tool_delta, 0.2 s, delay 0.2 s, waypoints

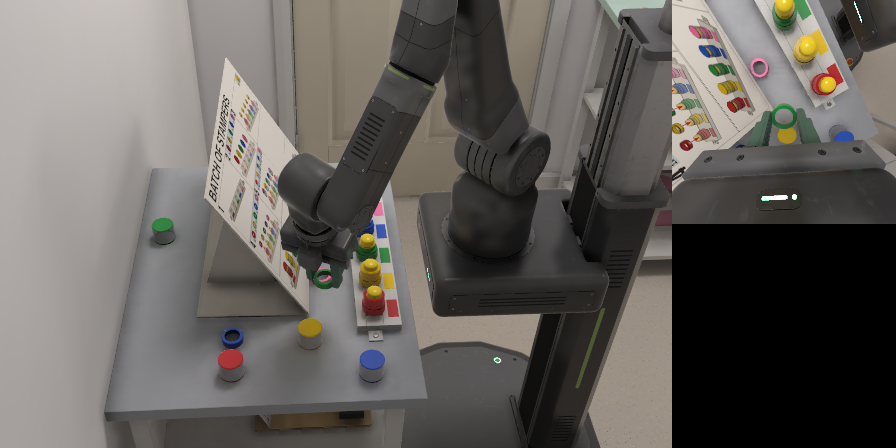R -16 911 915, 8 98 18, 91 0 -41, 35. Base. Camera 1013, 0 66 75, 100 0 0

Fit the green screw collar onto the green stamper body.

R603509510496498517493 B500500500
